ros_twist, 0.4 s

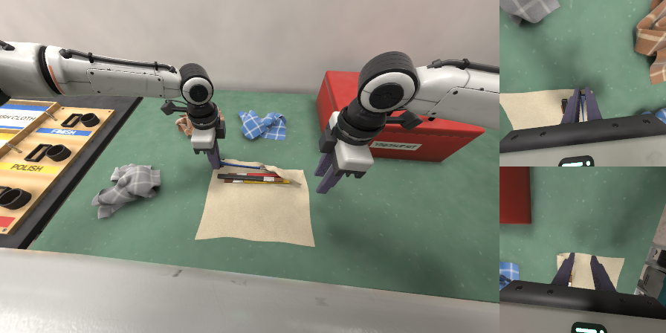R 392 -152 881, 0 0 -100, -100 2 0, 40. L 465 148 820, 0 -1 -100, 100 8 0, 13. Base. Head 6 54. Camera 142 7 1268, 58 6 -81, 10 -99 0

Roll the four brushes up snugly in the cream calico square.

right_twist: {linear: {x: 0.016, y: 0.014, z: -0.007}, angular: {x: 0.00, y: 0.00, z: 0.02}}
right_gripper: {position: 0.034}
left_twist: {linear: {x: 0.000, y: 0.000, z: 0.000}, angular: {x: 0.00, y: 0.00, z: 0.00}}
left_gripper: {position: 0.012}
cmd_vel: {linear: {x: 0.000, y: 0.000}, angular: {z: 0.000}}
head: {pan: 0.00, tilt: 0.00}
